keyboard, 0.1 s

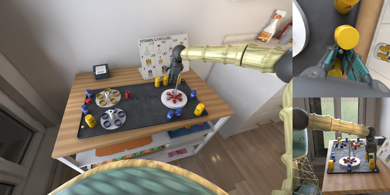R 197 537 718, -2 99 13, -6 -14 99, 24. Camera 1372, 0 71 70, 100 0 0

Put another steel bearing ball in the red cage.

> f1 s3
